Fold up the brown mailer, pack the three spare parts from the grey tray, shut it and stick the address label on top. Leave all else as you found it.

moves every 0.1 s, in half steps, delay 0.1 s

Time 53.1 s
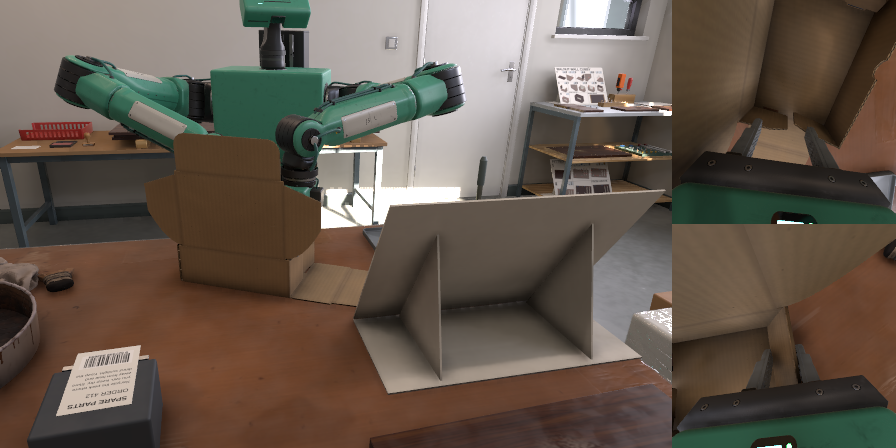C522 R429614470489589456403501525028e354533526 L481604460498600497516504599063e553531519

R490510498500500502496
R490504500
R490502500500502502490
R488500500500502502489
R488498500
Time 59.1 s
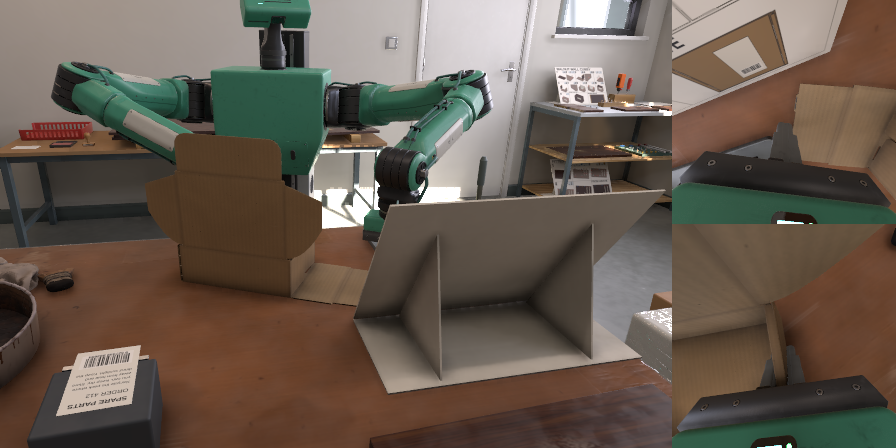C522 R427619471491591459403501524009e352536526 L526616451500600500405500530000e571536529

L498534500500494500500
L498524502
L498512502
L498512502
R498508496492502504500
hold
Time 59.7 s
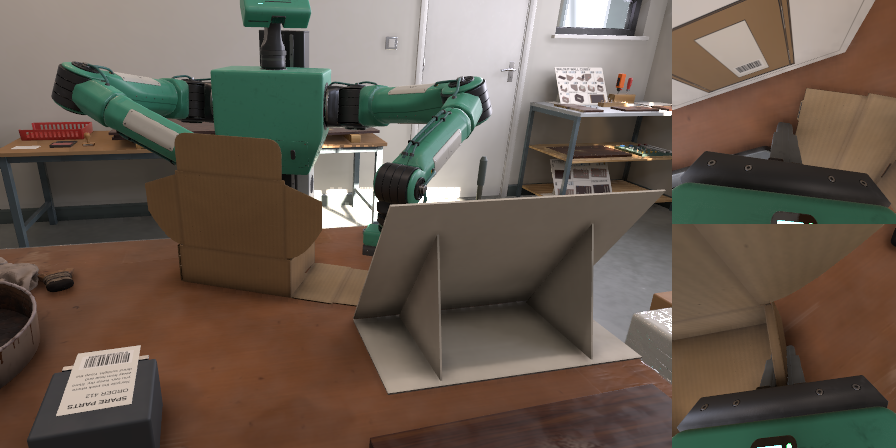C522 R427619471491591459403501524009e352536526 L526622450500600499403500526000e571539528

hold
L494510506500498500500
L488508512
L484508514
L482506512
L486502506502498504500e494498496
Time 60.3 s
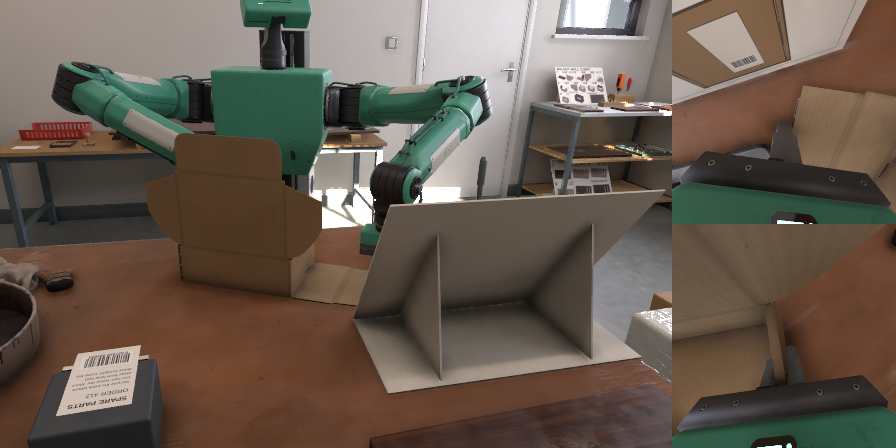C522 R427619471491591459403501524009e352536526 L525622452501600499403501525000e571539528

L488494506500498508500
L490482504494500520500
L488470504486500532500
L482464506480496544500
L478462508480494552500
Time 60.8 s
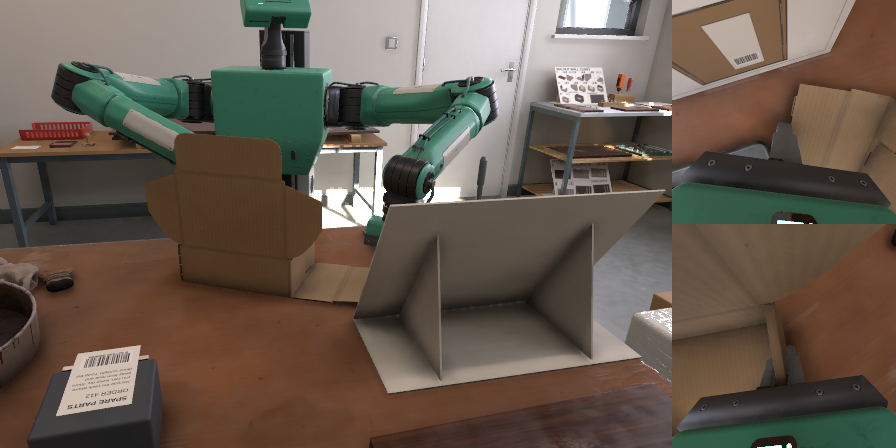C522 R427619471491591459403501524009e352536526 L524618452484599493404487523000e576539532

L466460510488496554500e546530544
L454464512498498552500e524528522
L442480514508502538500
L442500512512504524500
R498508498 L448518508512506512500
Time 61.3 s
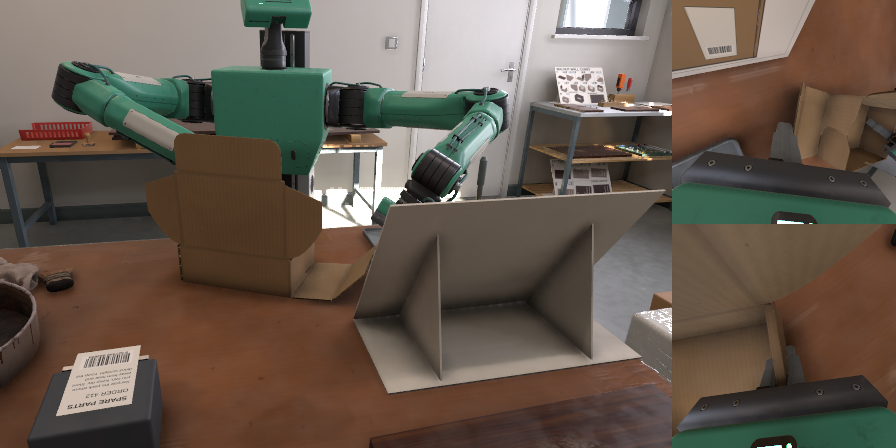C522 R427619471491591459403501524009e351536526 L515611454447584489416450521000e587546541

L460532508510508506500
L466528510510508500500
L466522510510508498500
L462502512510508496500
L470466506506506500518
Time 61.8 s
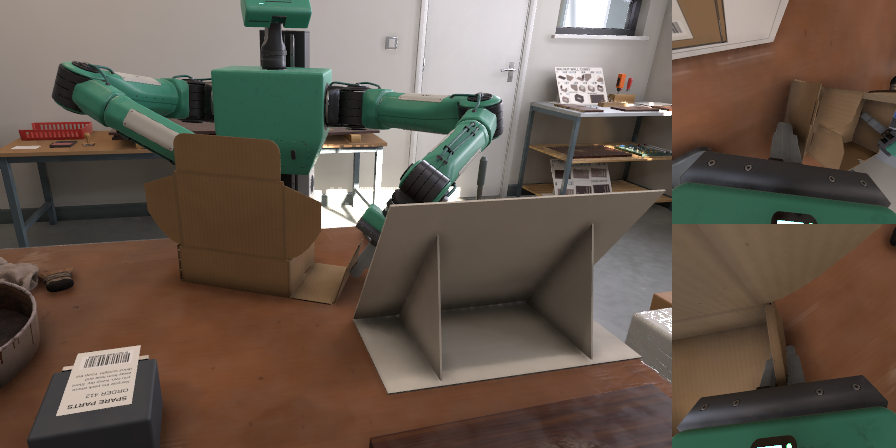C522 R427619471490591459403501525009e352536526 L507615456445584499418446520000e582549536

L466446508504506506500e486484488
L458444510504510514540e486488488
L448456512504510518540e484498484
L440470513504510518540
L436486515502506514540
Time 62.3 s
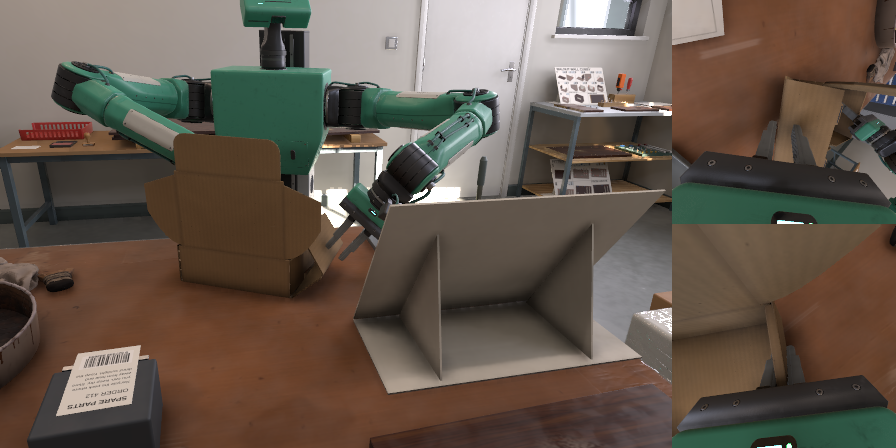C522 R427619471490591459403501525009e352536526 L495603458437577508426437524041e578547532

L438498515502502510517
L444500514
L450504512498500500493
L458506510488498484500e482474488
L470510508480496470496e480452490
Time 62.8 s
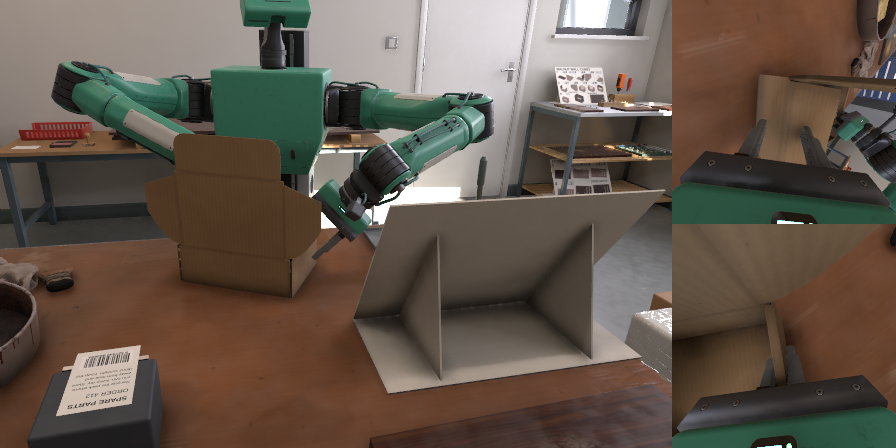C522 R427619471490591459403501525009e352536526 L482603461435575508428435524051e575548530

L478506506478496468500e480448492
L488506504482496474500
L496504502488498484500
hold
L500502500500500498500
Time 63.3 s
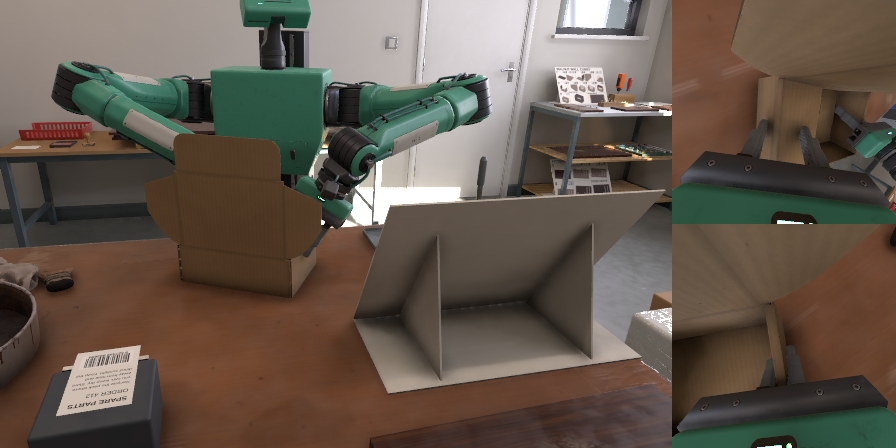C522 R427619471490591459403501525009e352536526 L479604462451587494416455531047e571537528

hold
L500502500500500498500
L498504500494498492500
L498506498486494484500
L496508496478492476500
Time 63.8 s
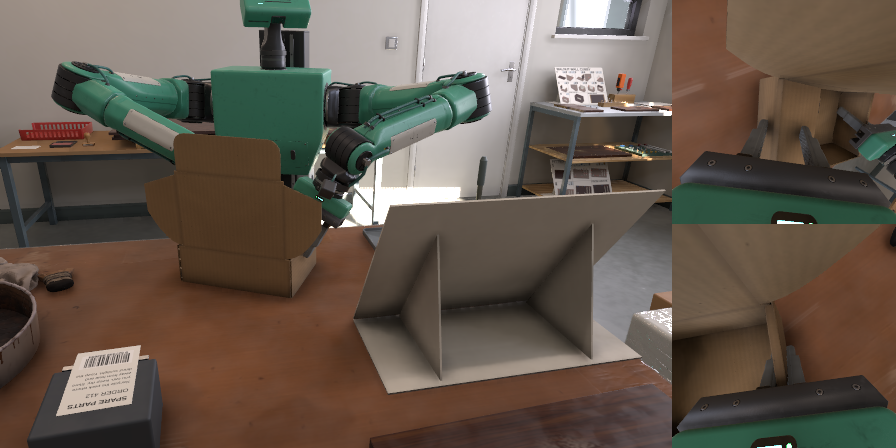C522 R427619471490591459403501525009e352536526 L479604462455589491414459531047e571536528

L496510494474490468497
L494514494470488466497e454440486
L494518492470486470500e450448484
L496522492474488478500e462482482
L498526492480492484496e480514482
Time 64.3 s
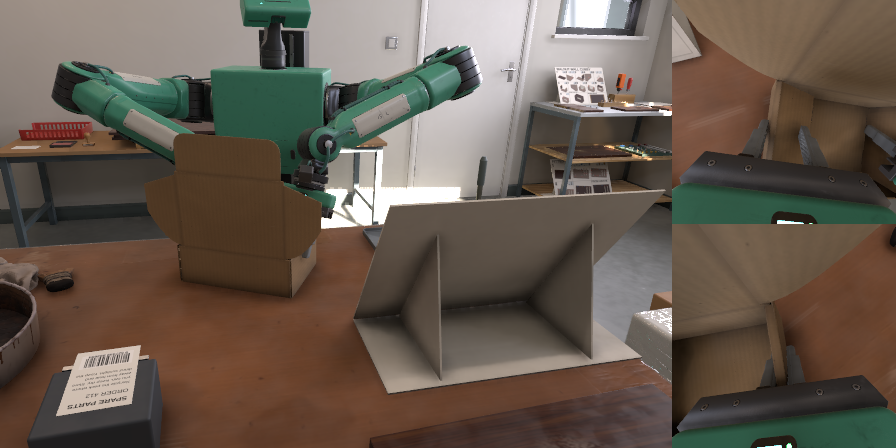C522 R427619471490591459403501525009e352536526 L478607461481592465404491528045e562523526

L500532492488494492500e488526484
L500536490494498498491
L504538490496498498500
L504536490498500498493
L508522492
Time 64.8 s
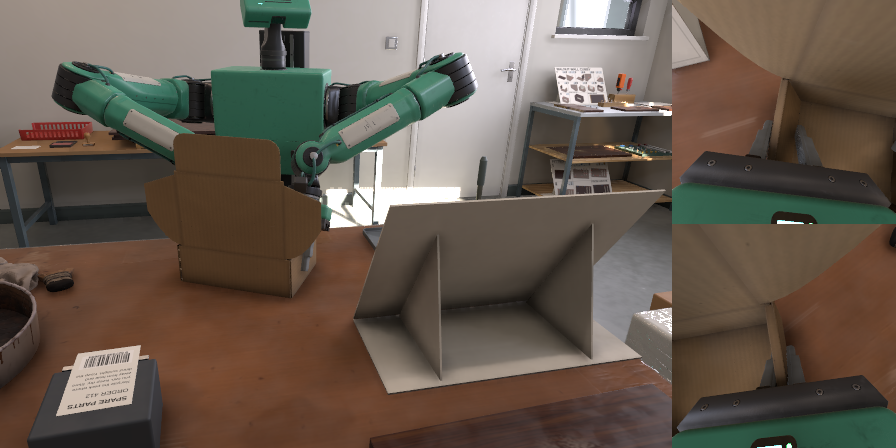C522 R427619471490591459403501525009e352536526 L479615458489589455403500524030e559527523

L506510494500500500496
L508502496
L508498498500498500490
L508496498500498500489
L506494500500500500492
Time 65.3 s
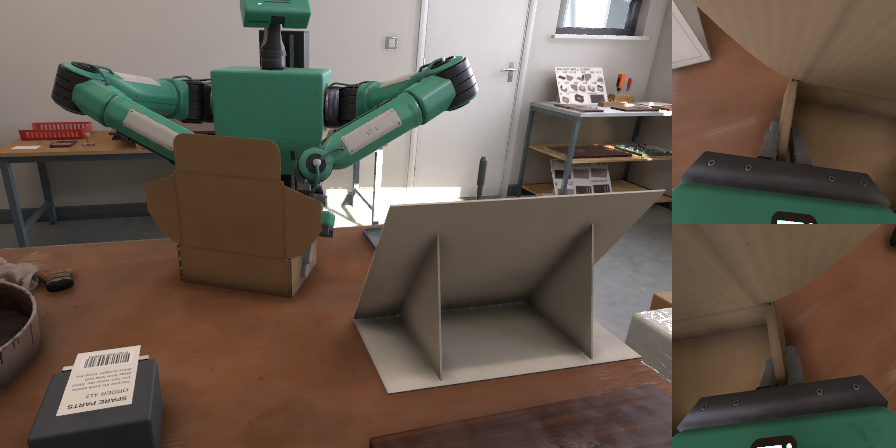C522 R427619471490591459403501525009e352536526 L481617457489589455403501524015e560528523

hold
hold
hold
L502496500500500500497
hold
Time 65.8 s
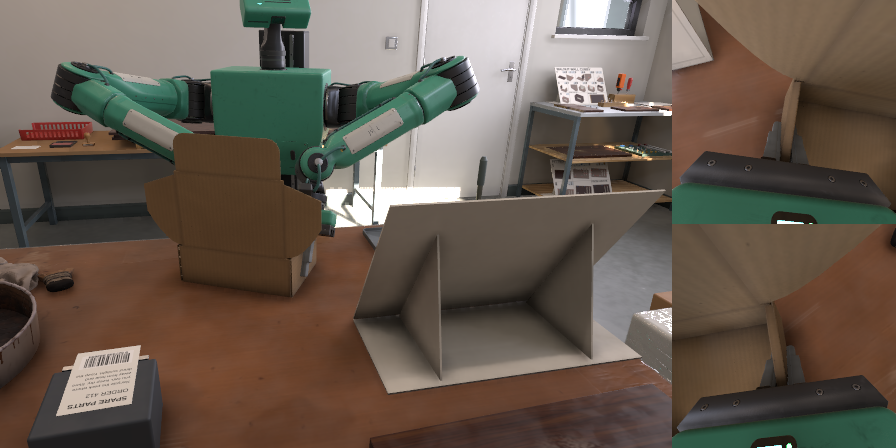C522 R427619470491591459403501524009e352536526 L482616457489589456403501525009e560528523

hold
L500496500
hold
R498510498
hold
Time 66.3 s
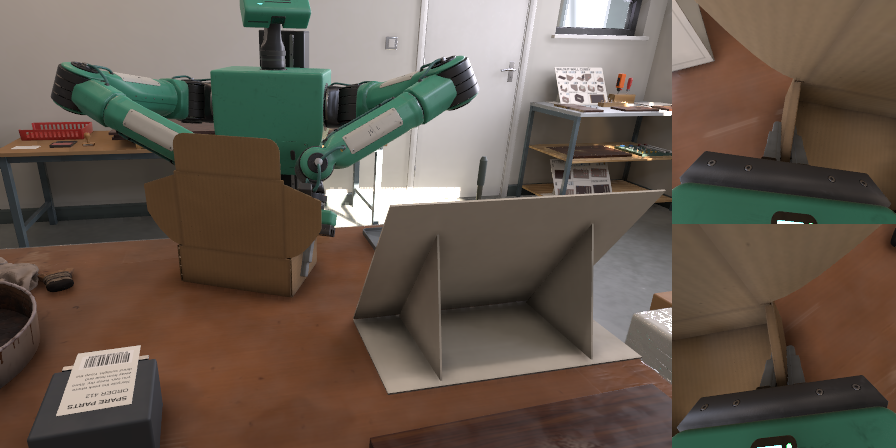C522 R427619470491591459403501524009e352536526 L482616457490589456403501525009e560528523

L500502500
L500514500
L500526500
L502534500e502530492
L502540500e498532490
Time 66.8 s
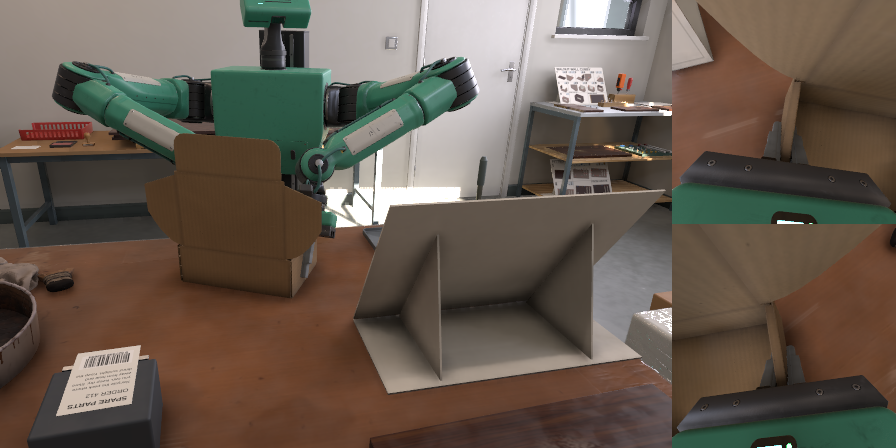C522 R427619470490591459403501525009e352536526 L482617456489589455403501525009e560529523

L502540500e494524490
L502540500
L502542500
hold
hold
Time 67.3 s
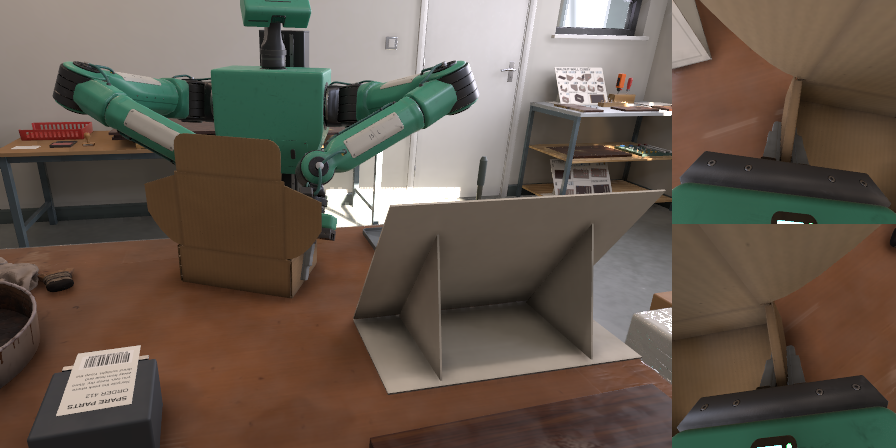C522 R427619470490591459403501525009e352536526 L482618456489589456403501525010e561531523

hold
R498506498492502504510 L502532498500498500503
R498502496492500504512 L502524498500498500512
R500494496 L502510498
R500484500494500502505 L502492498496498502505
R502464508496500502500 L502470504
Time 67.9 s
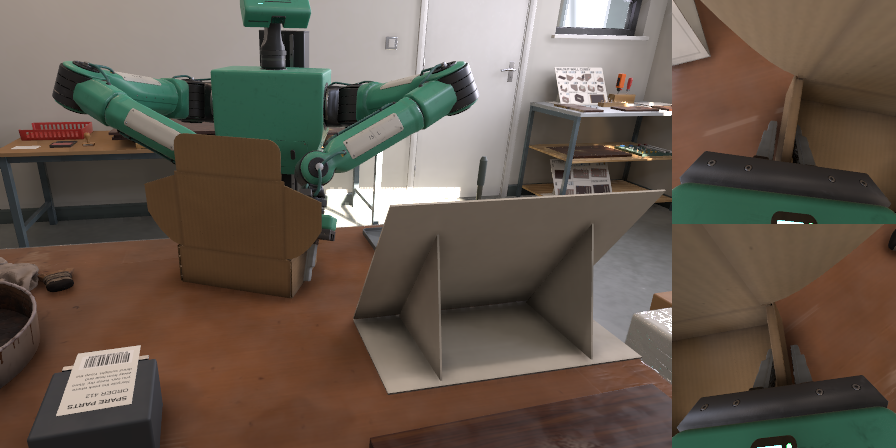C522 R427618470490590458403500524021e352536526 L482619457490590457403501525021e560531523

R502442520e498460510 L502446516496500500500e512472516
R504422532498500500500 L504426530e514460522
R500416538502504498500 L510422536500502498505e522462528
R486418536510516492500 L520430530504510494500e526470530
R470420534516528486503 L532442522508520490511e526478528
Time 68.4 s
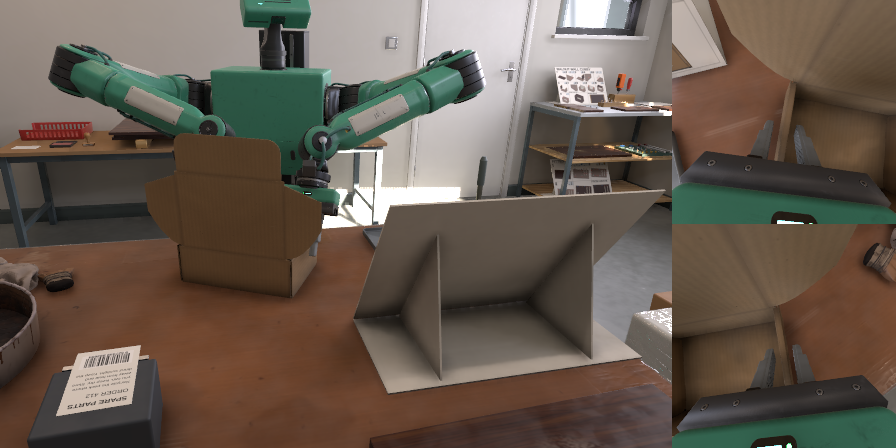C522 R428603475489590457403501525026e350525530 L483604461489589455403501525031e565524528

R454422532524538480500 L546450512514534484500e526486526
R446424528528546476500 L558458506518544478509e524494522
R448436518528550472500 L570468505518546478500e524500522
R456448506526550470500 L578478509518544480508e530506524
R468466490522550466500 L588488517514540484500e538514530
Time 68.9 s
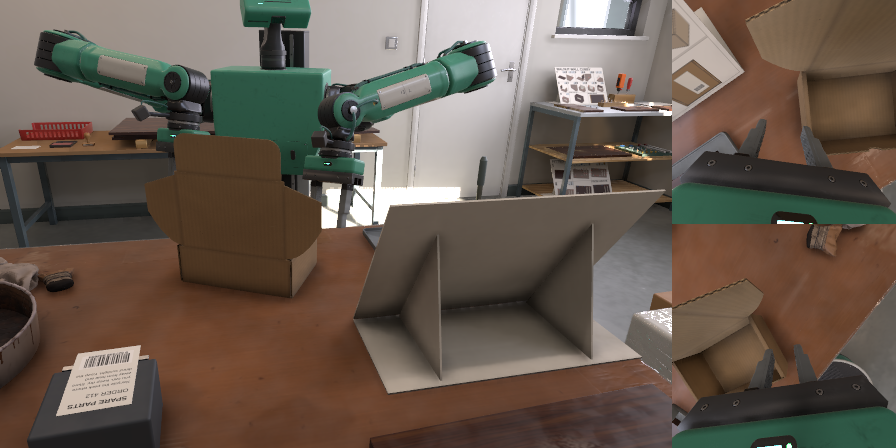C522 R417583482496598479419509558029e338520538 L497592464491595470416510554051e573520536

R476478476518550464500 L594500523512536488507e546520538
R480484470518550464500 L600506527512532490500e548524542
R482484468516548462500 L600508527512532492507e548528544
R480482468516548462500 L600508527510532492500e544526544
R480482468516550464500 L600508529510532492507e538524542
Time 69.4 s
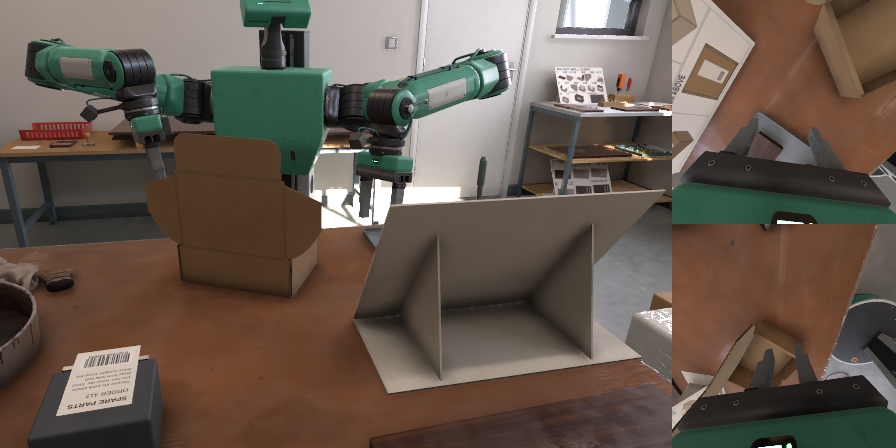C522 R410575475526596493463516592029e327527543 L525592470494599485443508582073e589527550

R482482466514550464500 L600506529510532492500e534524540
R482484466514548462500 L602508529512530492506e530524538
R482482466514546464500 L598508527510530490500e524522532
R482482468514544468500 L588506525510528492503
R486486476510534474500 L566504519508520494500
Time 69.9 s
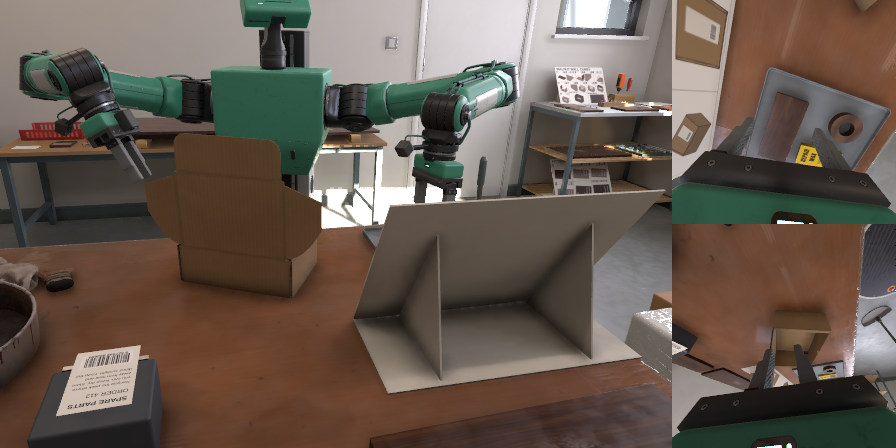C522 R406571466551586490507508599029e321533546 L549594477497600495467504594086e597532560

R490490484506522482500 L544502514504514496500e510522510
R494494494502510492500 L520500508502508496500e504516502
L506500504
R498500502500500500500
R498500502
